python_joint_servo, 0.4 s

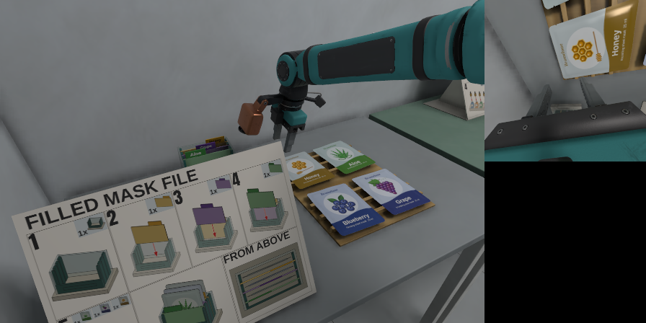R joints -23 7 101 3 63 -85, 692 275 97, 13 11 -99, -95 -27 -15, 56. Camera -14 463 527, 82 -8 -56, -13 -99 -5
arm.servo_j([-0.395, 0.116, 1.765, 0.059, 1.097, -1.482])
arm.gripper.move(0.056)

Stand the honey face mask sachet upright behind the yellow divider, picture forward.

arm.servo_j([-0.356, 0.105, 1.816, -0.003, 1.039, -1.511])
